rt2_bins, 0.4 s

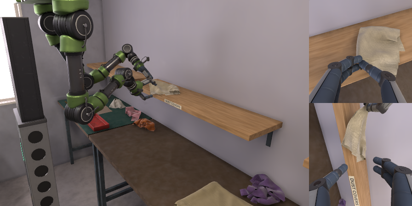R 561 -75 1195, 97 7 -25, 25 -4 97, 60, tips 0 -39 145, 12 38 147, -12 38 147. L 647 80 1224, 61 -17 -77, -39 -92 -10, 0, tips 0 5 143, 12 -4 145, -12 -8 146. Base. Camera -216 -1269 1607, 52 79 -33, 83 -55 0

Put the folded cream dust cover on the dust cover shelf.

0 119 131 121 126 114 123 134 128 128 128 128 128 128 128 128 128 120 130 131 125 118 131 255 128 128 128 128 128 128 128 128 128 128 128 128
